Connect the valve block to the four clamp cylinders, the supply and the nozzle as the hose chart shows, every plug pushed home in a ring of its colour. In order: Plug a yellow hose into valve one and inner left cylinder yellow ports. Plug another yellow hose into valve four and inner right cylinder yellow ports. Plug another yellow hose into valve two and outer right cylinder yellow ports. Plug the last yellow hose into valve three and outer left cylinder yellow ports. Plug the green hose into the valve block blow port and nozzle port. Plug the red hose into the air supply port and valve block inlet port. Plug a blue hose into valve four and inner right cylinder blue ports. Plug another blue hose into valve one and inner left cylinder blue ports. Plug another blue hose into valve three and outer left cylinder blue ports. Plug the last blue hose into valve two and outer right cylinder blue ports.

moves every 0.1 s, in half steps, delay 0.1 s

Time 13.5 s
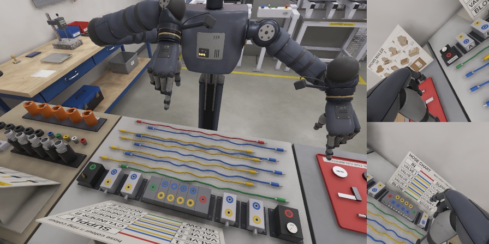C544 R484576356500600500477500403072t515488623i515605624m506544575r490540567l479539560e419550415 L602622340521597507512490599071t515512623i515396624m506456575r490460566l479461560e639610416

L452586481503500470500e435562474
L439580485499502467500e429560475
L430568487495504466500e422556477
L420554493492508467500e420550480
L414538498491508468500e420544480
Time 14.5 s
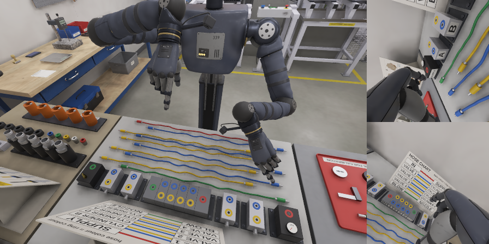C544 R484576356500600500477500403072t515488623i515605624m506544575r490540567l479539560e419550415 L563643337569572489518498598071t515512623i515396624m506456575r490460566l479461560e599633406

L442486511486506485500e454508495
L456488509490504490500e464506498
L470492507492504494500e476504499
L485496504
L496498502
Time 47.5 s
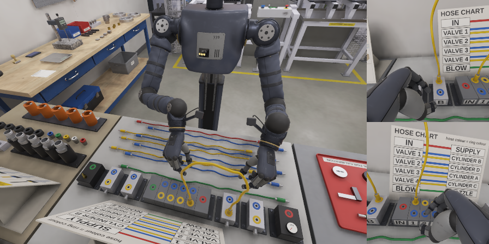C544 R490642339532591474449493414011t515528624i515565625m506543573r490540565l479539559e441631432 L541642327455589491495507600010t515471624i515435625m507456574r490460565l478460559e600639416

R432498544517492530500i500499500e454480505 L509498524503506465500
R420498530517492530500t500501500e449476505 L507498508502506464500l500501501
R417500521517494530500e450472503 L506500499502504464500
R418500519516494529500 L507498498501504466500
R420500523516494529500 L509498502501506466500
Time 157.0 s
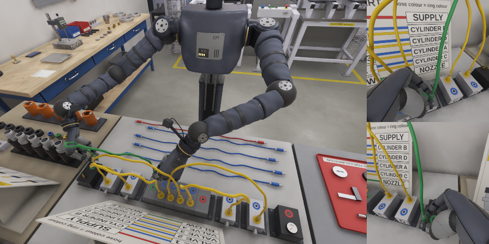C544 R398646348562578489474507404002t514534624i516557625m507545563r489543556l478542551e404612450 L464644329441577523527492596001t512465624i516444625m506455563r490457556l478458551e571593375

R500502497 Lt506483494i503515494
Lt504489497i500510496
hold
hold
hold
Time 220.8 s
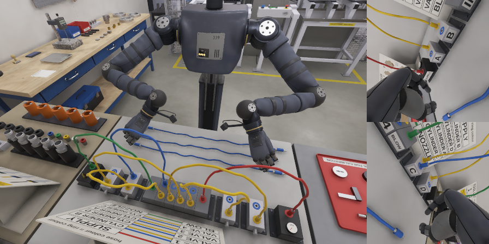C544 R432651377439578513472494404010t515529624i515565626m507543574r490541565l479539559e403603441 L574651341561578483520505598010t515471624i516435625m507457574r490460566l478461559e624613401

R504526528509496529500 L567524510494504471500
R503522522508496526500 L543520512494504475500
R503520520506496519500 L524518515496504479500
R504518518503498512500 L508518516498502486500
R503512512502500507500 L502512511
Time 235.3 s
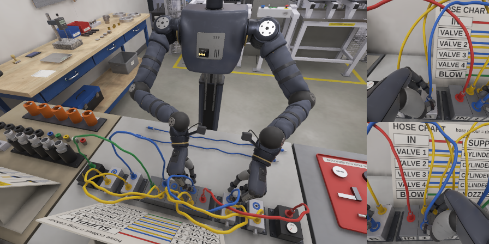C544 R497646320545584471446500416007t509531624i517561626m507545564r490543556l478541551e438616418 L530646312439579495491499600005t515467624i516440624m507455563r490457556l478458551e613619397

Rt504500501m499499507r500498506l501498505 Lt500502501i499499501m499501507r500502507l501502505
Rt504504500i500495500m499501508r500498507l501498506 Lt500497501i500501501m499500508r500501507l501502506
Rt502506500l501499505 L500500500t500496500i500505500
R497502500t501506500i500494500r500500503 L500502497t501494500i501506500l500500503
R498502499t500505500i500494500 Lt501495500i501506500m500500501
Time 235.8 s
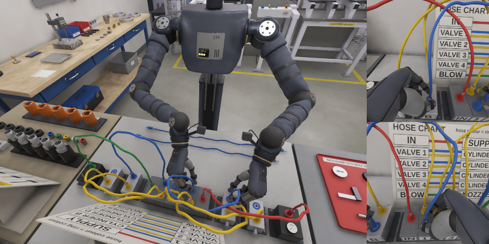C544 R497646320545584470446499416000t515535625i516558626m506544574r490540565l479539559e438616418 L530646312439579495491499600001t515465624i516441626m506456574r490460566l479461559e612619397

Rt500505500i501494500 Lt500496500i501506500
Rt500502499i501497499 Lt500497500
R497504500t501511497i502489496m500500499r500500499l500500499 L503502500498500499500t500492498i501509497m500500499r500500499l500500499
R497510500497500500500t501520494i503481493m500500497r500500497l500500497 L503508500496500499500t501486496i502514495m500500497r500500497l501500497
R498514499495500504500t502527489i504476489l501500497 L503514500493500500500
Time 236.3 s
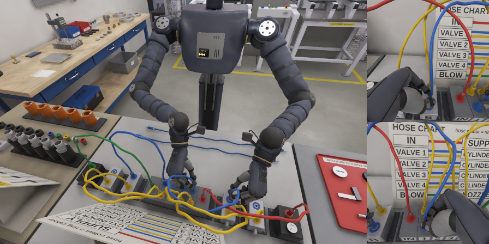C544 R496646320545584470446499416000t515535625i517553626m506544574r490540565l479539559e438616419 L530646312439579494491500600000t515463625i516445626m506456574r490460566l478461559e613619398

R500514500t502527489m500500497r500500497 L503514500t501485495i503515495m500500497r500500497l501499497
Rm500500497r500500497l501501497 Lt501483494i503517494m500500497r500500497l501499497
Rm500500497 Lt501481493i503519492m500500497
R497514498m501500497r500500497l500500498 Lt501478492i503521491m500500497r500500497l500500498
Rt502525490m501500497r500500497l500500498 L500514500t502475490i504524489m500500497l500500498
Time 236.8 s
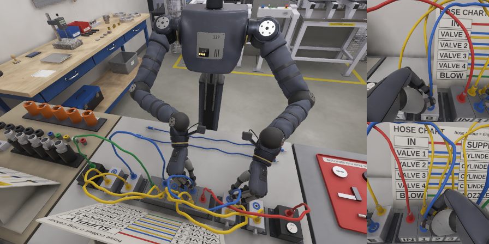C544 R496646320544584468446496416000t516538625i517554626m506544569r490540561l479540555e438617419 L530646312438578492491504600000t515462625i516446626m506456568r490460561l479460555e613620398

R498522499496500505500 L500522500496500499500m500500497r500499497l500500498
R498532499492500507500m500500497r500501498l500501498 L500532500491500498500m500500497l500499498
R499540502491500508500 L502540501490500497500m500500497r500499498
R498548499491500508500 L503546500491500496500
R500548497m500501498r499501499l500501499 L501546498m500499499r500499499l500499499
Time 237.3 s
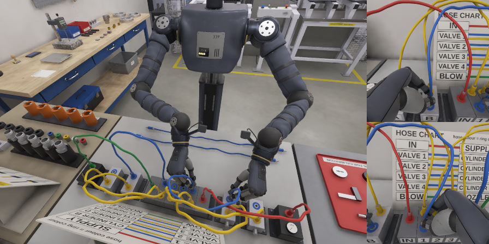C544 R497647321541582461447487416000t516538625i517554626m507544565r490541557l479541552e438620421 L530647312438577485492513599000t516461625i517446626m506456564r490459557l478459552e613622401

L500544497501498496500
R499544492 L499542492
R496544489r500501499e504502498 L500542490r499499499
R493536490 L503534490505500496500
R489536494 L507534490
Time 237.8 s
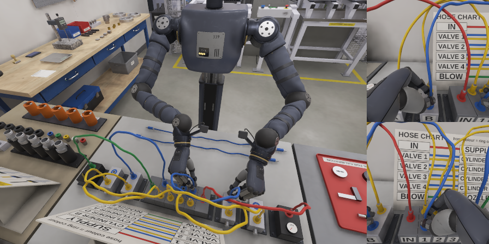C544 R497648320541582459447485417000t516538625i517554626m507545563r490542556l478541551e438619421 L530649312438577483491515598000t516461625i517446626m506455563r490457556l478458551e613623402

R488536496 L509534492
R490536497 L509534494
R491528496510502500500 L506526495511498496500
R493518492514502498500 L503516492515498496500
R494514491514502498500 L503512492514500498500
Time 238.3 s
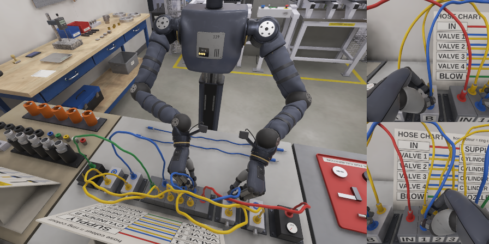C544 R497648320542583463447489416000t516538625i517554626m507545563r490542556l478541551e438619420 L530648312439578486491510599000t517461625i517446626m506455563r489457556l478458551e613622401

R495512494 L502510494
R495512496506500499500 L504510495504500498500
L502510497504500498500
hold
R497512498502502501500
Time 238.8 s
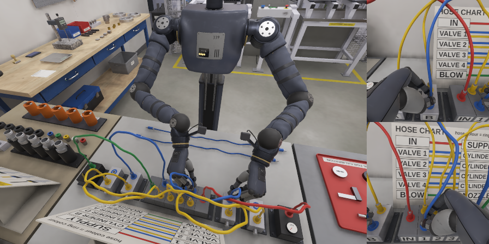C544 R497648320543583466447493416000t516538625i517554626m507545563r490542556l478541551e438618420 L530648312439578490492507599000t516461625i517446626m506455563r489457556l478458551e613621400

hold
hold
R497506498r500501500 L502504497t501477490
R494500498t501517494i502483493m500499502r500500502l500499501 L505498496t500484493i502516493m500500502r500501502l500501501
R482488507t500502498i500498498m500499506r500499503l500499503 L521486498t499499498i500501498m500501507r500501503l501502505
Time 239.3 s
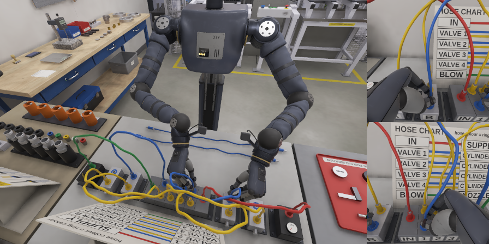C544 R497648320543584466446493416000t516538625i516554626m507545563r490543557l478541551e438618420 L530648312439578490492506599000t516462625i516446626m506455564r490458556l478459551e613621400

R470476523t499492499i498512500m500497508r500498507l500499505 L537474507t499508500i499489500r500502508l500501505
R475470554502500504500t500491500i499511499m500499505r500499504l501499504e455496524 L549468539499500494500t499509500i499489500r500501505l501501507e556476522
R494472585504498508500t499491500l500500502e458498526 L545472573500502490500t499509500i499490500m500500502e565476533
R504484585510498517500t500496500i500503499m500500502r500500502l500500502e474496515 L533484577502502481500t499504500i499496500m500500502r500500502l501501503e548480526
R501496566516498525500e488490499 L520494560503504470500t500501500i500499500m500500502e527480508
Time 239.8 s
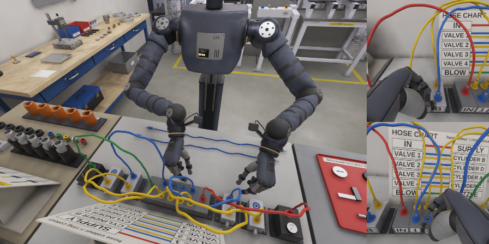C544 R493642333539586468447493416010t515529624i515565625m507543571r490541562l478540556e429617425 L540642322443582490492507599010t515471624i515436625m506456571r490459563l479461559e626616405

R478500546519496529500i500499500m499500502r500500502e486480492 L520500537503506465500m500500502r500500502
R457500535519496529500m499501502r500500502l501500501 L523500520505506464500m500500502r500500502
R441498529519496529500 L525498506503506462500m500500502
R436498522519496529500r500499501l500500501 L526498499500506463500
R433498520519496532500r500499501l500499501 L527498498500506463500
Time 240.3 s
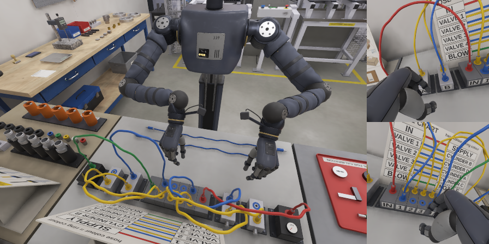C544 R480642346513598485451493413010t515528624i515565625m506543574r490541565l479540558e423611424 L548642329476597494500506600011t515471624i515435626m506456574r490460566l479461560e627611401

R436500522517496530500 L527500500500506463500
R437500531517496530500e472472504 L528500509499506464500
R439500539516496532500e472472507 L531500518499506464500
R441502549515496531500e473478512 L534500528499506464500
R444504555515498531500 L535504533497506463500
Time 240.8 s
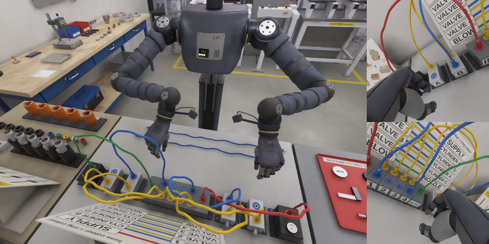C544 R464642354487599499456493410010t515528624i515565625m506543574r490540566l478539559e416604426 L557642332506600494507506600011t515471624i515435626m506456574r490460566l479461560e626607398

R446510559515498531500 L537512537497506463500
R446516562516496529500 L537516540496506465500
R445520567517496530500 L537520545496506465500
R444522568516498532500 L537522547496506465500
R445526567513498532500e474494528 L540524547495504464500
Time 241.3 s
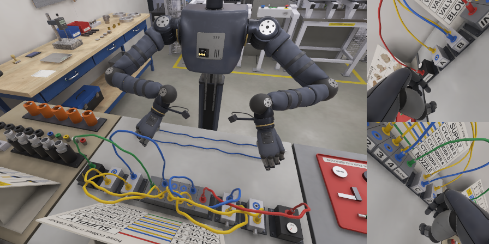C544 R447645372459591512461494408010t515528624i515565625m506543574r490540566l478539559e408603434 L568646342538592489515506599011t515471624i515435626m506456574r490460566l479461560e630606401

R448528566513496532500e474492528 L541528545495504464500
R447528565513496532500 L538530543495506464500
R450528560513496530500 L535528541495506466500
R464524548511498526500e488476499 L527524535495504469500e501506506
R483520537509498522500e501436456 L519520529496504475500e497506500
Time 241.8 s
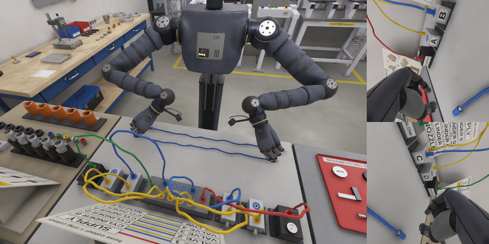C544 R432653391433572520466494406010t515528624i515565625m506543574r490540566l478539559e403600440 L580653355567572481522505597011t515471624i515435626m506456574r490460566l479461560e632608404

R494518528507498518500e512422434 L511518526496502482500
R501516526506500512500e525436436 L508520526498502486500
R503510520502500507500e521462458 L506512519
Re510486483 L503504510500500497500
hold
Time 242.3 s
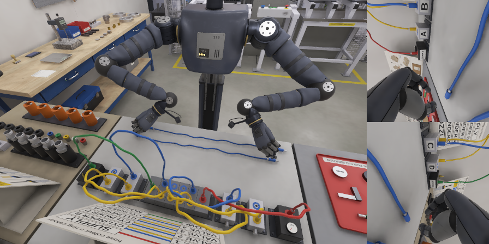C544 R431656397426564521468494405010t515528624i515565625m506543574r490540566l478539559e406587427 L583656360574564478524505597011t515471624i515435626m506456574r490460566l479461560e631610405

hold
hold
hold
R502520501 L501520498
R503540502501498498500 L500540497
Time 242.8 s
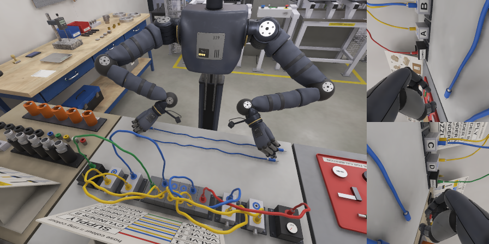C544 R431657396426564521468494406010t515528624i515565625m506543574r490540566l478539559e407588427 L583657360574564479524505597011t515471624i515435626m506456574r490460566l479461560e631610406

R504544501 L500546497
R503540500 L498540499499502502500
R500532500 L500530500
R499520502 L502522501
R502510501
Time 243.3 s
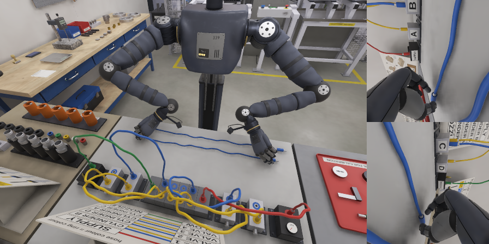C544 R431667396426564521468495405010t515528624i515565625m506543574r490540566l478539559e409593427 L583667359573564478525505597011t515471624i515435626m506456574r490460566l479461560e630614407

hold
R500502500 L500502500
hold
Rt502503500i500497500 Lt502496500i500504500
Rt501504500i500496500 Li500505500
Ri500496500 Lt502495500i500506500
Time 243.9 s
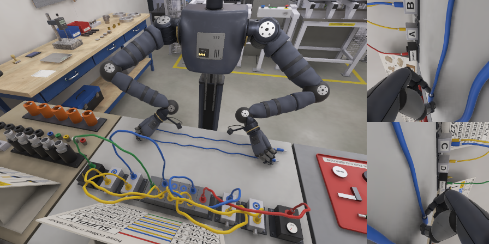C544 R432667397426564521469495405009t514530624i515563625m506543574r490540566l478539559e409594427 L582667360573564478525505597008t513470624i516437626m506456574r490460566l479461560e629614407

Rt501504500i500496500 Lt502495500i501506500
Rt501504500i500496500 Lt502495500i501506500
Ri501495500 Lt502499500i500502500
Rt501500500i500499500 Lt502493498i501508497m500500499r500500499l500500499
Rt502506498i501493497m500500499r500500499 Lt502487495i502514494m500500497r500500497l500500497
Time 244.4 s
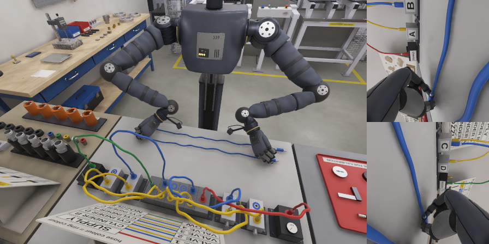C544 R432667397426564521469495405003t514533624i516559626m506543574r490540566l478539559e409593427 L582667359573564477525506597003t513467625i516442626m506456574r490460566l479461560e630614407

Rt502513496i502487495m500500497r500500497l501500498 Lt503482494i503517493l501500497
Rt502512496i502489496 Lm500500497r500500497
Rt502507498i501495498m500500497r500500497l501501497 Lm500500497r500500497l501499497
Rm500500497r500500497 Lm500500497
Ri501494498m500500497r500500497l500500498 Li503517493m500500497r500500497l500500498
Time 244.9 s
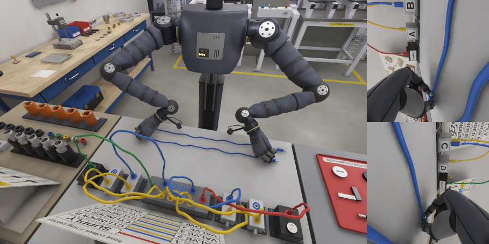C544 R431667397426564521469495405002t514534624i516558625m506544571r490540563l479540556e409594427 L582667359573564477525506597001t513466624i516443625m506456570r490460561l479460555e630614407

Rm500500497r500500497l500500498 Lm500500497r500499497l500500498
Rt502507498i501493498m500500497r500500497l500500498
R501500498t502510497i501490497m500500497l500501498 Lt504480493i504519492m500500497r500499498l500499498
R504494498t503517494i503484494m500500497r500501498l500501498e503492492 L494496501t504476490i504523489m500500497r500499498
R508488496t502510497i502490497m500500497l500501498 L490492503t504475490i503524489
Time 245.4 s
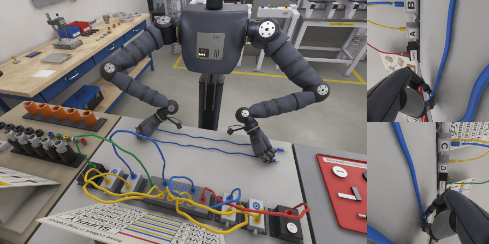C544 R432667397426564521469495405001t514535624i516557625m506544565r490540558l479540553e409593426 L582666359573564477525506597000t513464624i521443626m506456565r490459557l478460552e629614407

R511478496m500501498r500501499 L489486502i500525488m500499498r500499499l500499499
R508466496m500501498r499501499l500501499 L491470498502500501500t508480492i501522490r500499499
R503446492497500490500 L494450495503500510500t508486496i501514495l500499499e510474490
R500432487494498481500 L496436489504500518500t508489497i500511496r499499499
R496440485492498474500r500501499 L496444485506502525500
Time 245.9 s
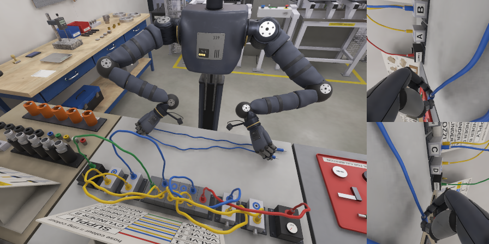C544 R434655394431570519469495405002t514535624i517558625m506545563r490541557l478542551e405586428 L580657358569570479525505597001t514466624i516443626m506455563r490457556l478458551e631610405

R496458485491500468500 L498460483509502532500t504488496
R496470485492500467500 L499470482512502534500t502488496
R496474482493498465500e463466553 L499476482513502532500
R498478479496500465500 L497480480516502532500
R498482479496500465500 L497482478516500532500
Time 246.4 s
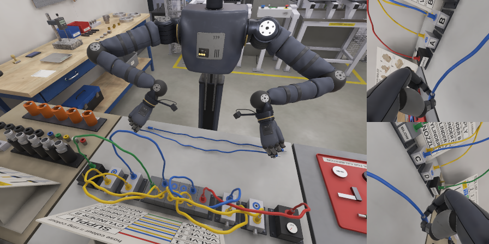C544 R434647389456589514468499405002t514535624i517558625m506545563r490542556l478542551e395577441 L578649354545589487525501597002t516466624i516443626m506455563r489457556l478458551e640600409

R498484476499500464500 L496484475517500530500t501487496i502513496
R499484474499500464500t502512496i501488495r500501499 L495486476519500532500t501488496i502512496
R502488474499502464500t502510497i501490496 L495488476519500532500t501487496i502513495
R504490475499504464500 L495490474520500530500t501484495i502516494
R505492474499504464500 L495492474519498529500t501487496i502513495
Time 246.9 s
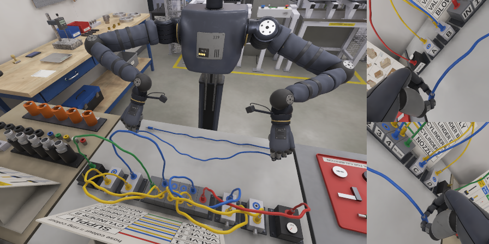C544 R435644383487598514468509406002t514534624i516558625m506545562r490543556l478542551e390574452 L576646348518598504526491596002t515466624i516443626m506455563r489457556l478458551e644593410

R505494474499504464500 L494494475517498530500t501488497i502512496
R506496472499504464500 L495496476517498530500
R508496473497504463500 L495496476517496530500t501488496
R512498474495506464500e496498512 L494498475516496532500
R513498472492506467500 L492500477515496534500
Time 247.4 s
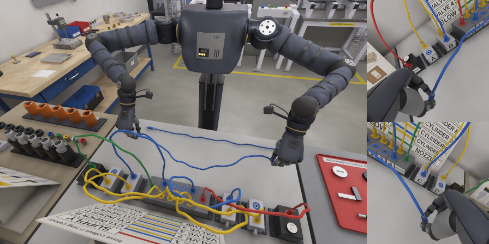C544 R439643375521597512469518407002t515534624i516558625m506545562r490543556l478542551e389574456 L573645342489597521527483595002t515466624i516442626m506455563r489457556l478458551e644593410

R515498474489506467500 L493500480512494534500e502498501
R520502477491508466500 L493500482511494533500
R524502478491508466500 L492500484509494532500
R527502478488506466500 L488502486509496534500
R535502476487506468500 L486504489509496534500
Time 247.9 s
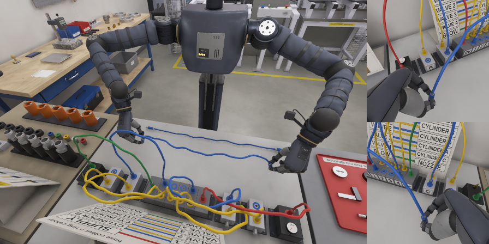C544 R447643367553585499469519407002t515534624i516558625m506545562r490543556l478542551e389577458 L569645337456584530529481594002t515466624i516442626m506455563r489457556l478458551e644595411

R545502473488508469500 L481504488509494532500
R563502465490506480500 L472502484503496522500
R579502454492502491500 L460500477498500513500
R585502443492500497500t501511496i502489496e533522425 L452500467494502505500
R581500435493500502500t501510497i502490497 L451502456493502502500t500489496i502513495
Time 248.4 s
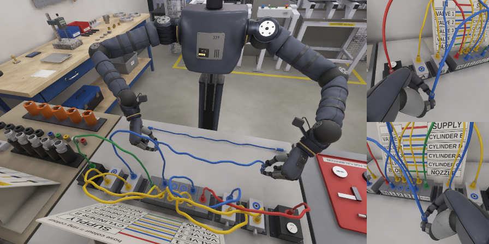C544 R466643354564577491469515406002t514535624i516558625m506545562r490543556l478542551e394584446 L558645330443577530531486594002t515466624i516442626m506455563r489457556l478458551e638601407

R576498432492502504500t501511497i502489496 L451500449493500502500
R571500431493502502500t501513496i502486495 L451498446493500502500
R556500435493500502500t501516495i502484494 L456498445492500501500t501487496i502513495
R537500443493500502500t502518493i503481492 L465502447492500501500t502484495i503515494
R517510458493502502500t503521492i504479491 L477510458494500501500t502481494i503517493
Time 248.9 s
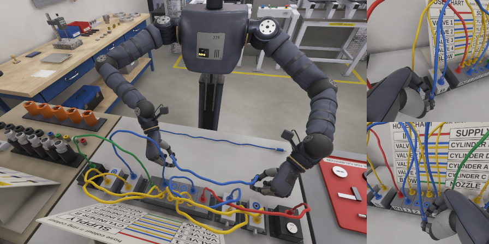C544 R481643338562578487469510406001t514535624i516557625m506545562r490543556l478542551e407589428 L548645317442577526532492595002t513466624i516444625m506455563r489457556l478458551e624606396

R503516472494500501500t503518493i504481492 L489516472494500501500t503479493i504520492
R498512489t502510497i502488496 L496510485t503481494i503518493
R498502499497500500500t501508497i500490496 Lt502489497i502511496
Rt502509497i498489496 Li502512496
Rt503510497
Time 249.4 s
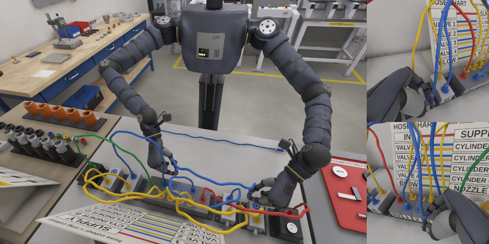C544 R481646334561578485469506405002t513534623i516557625m506545562r490543556l478542551e409591426 L546647312442578524532494595002t513466624i516443626m506455563r489457556l478458551e620608394

hold
R500500500
hold
hold
hold
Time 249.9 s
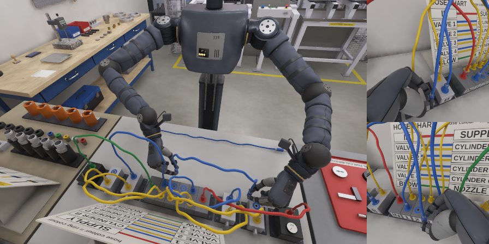C544 R481646334561578485468506405002t514534624i516557625m506545562r490543556l478542551e409591426 L546648312442578524532494595002t513466624i516443626m506455563r489457556l478458551e620608394

hold
hold
hold
hold
hold
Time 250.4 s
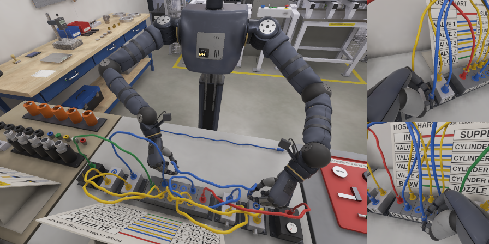C544 R481646334561578485468506405002t514534624i516558625m506545562r490543556l478542551e409591426 L546648312442578524532494595002t513466624i516443626m506455563r489457556l478458551e620608394

hold
hold
hold
hold
hold
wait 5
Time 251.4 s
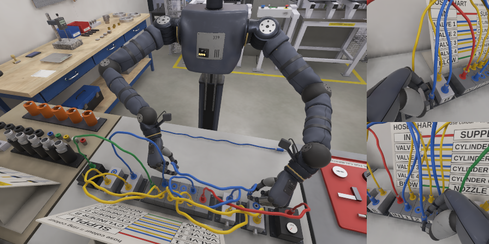C544 R481646334561578485468506405002t514534624i516558625m506545562r490543556l478542551e409591426 L546648312442578524532494595002t513466624i516443626m506455563r489457556l478458551e620608394

hold
R500500503500508500500t501511497
R500500503499516502500
R502500504499524502500e506518502
R502500504499530502500
R504500505499532502500 Lt503488496
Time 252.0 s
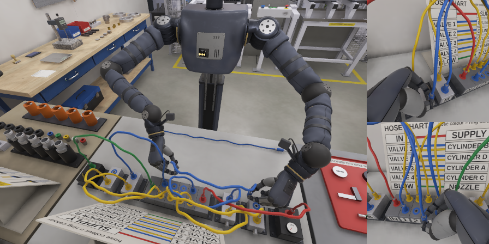C544 R481646335556578473450505413002t514535624i516558625m506545562r490543556l478542551e410595427 L546648312442578524532494595002t513466624i516443626m506455563r489457556l478458551e620608394

R503500502499534502500t501512497i502487496
R503500502499534502500t502514495i503485494
R503500500499534502500t502517494i503482493 L501500498
R501498496498534503500t502519493i503480491e528512479 L504500495
R502500494498534503500t502517494i503483493 L506498492
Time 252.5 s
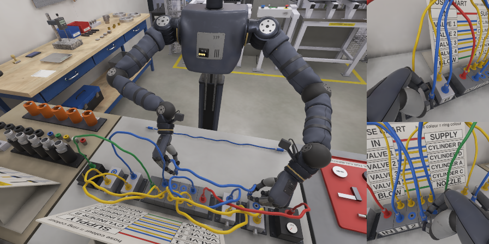C544 R481645334543578455425503434001t513535624i516557625m506545562r490543556l478542551e416602424 L546648312442578524532494595002t514466624i516443626m506455563r489457556l478458551e620608394

R502500491499534502500t503519493i504481492 L509498492
R501502488500534503500t503522492i504479491 L509500492
R499502484500532503500t503514495i501485494 L508502489
R500502483500532503500t505510497i499488495 L508502489
R499504484500534503500t506509497i501489496e549506471 L508502489
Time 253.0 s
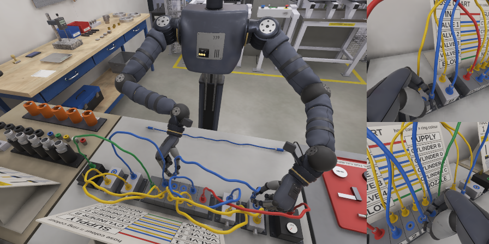C544 R480646330528579445410502457001t512535624i517557625m506545562r490543556l478542551e427605417 L549648309442578524532494595002t514466624i516443626m506455563r489457556l478458551e618608393

R501506486500534503500t505512497e550504473 L510500490
R501504486500530503500t504511497i501490497e548504476 L510500490
R500504487500524503500t503511497 L510500490
R498504489499514502500i501489496 L507500490
R498504489500506500500t502512497i501488496 L505500494
